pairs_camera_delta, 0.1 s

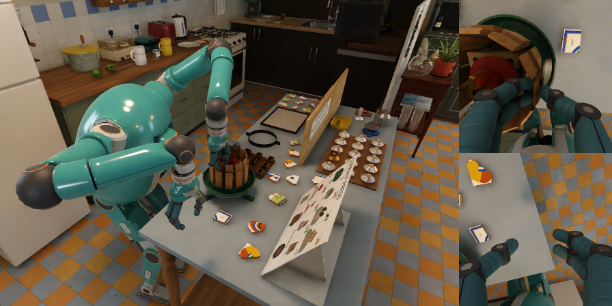R -120 186 820, -1 83 56, -71 39 -59, 45, tips 0 -32 145, 12 31 147, -12 31 147. L -37 46 1053, 2 79 62, -53 53 -66, 3, tips 0 12 145, 12 -9 146, -12 -8 146. Base. Camera 803, 1 -82 -57

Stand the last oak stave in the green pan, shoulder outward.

R: position x=+0 y=+0 z=+0 grip=-1 thumb thumb_x=+0 thumb_y=+1 thumb_z=+0 index index_x=+0 index_y=+0 index_z=+0 middle middle_x=+0 middle_y=+0 middle_z=+0 | L: position x=+0 y=+0 z=+0 grip=+6 thumb thumb_x=+0 thumb_y=+3 thumb_z=+0 index index_x=+0 index_y=-4 index_z=+0 middle middle_x=+0 middle_y=-4 middle_z=+0 | base forward=+0 left=+0 turn_left=+0.0
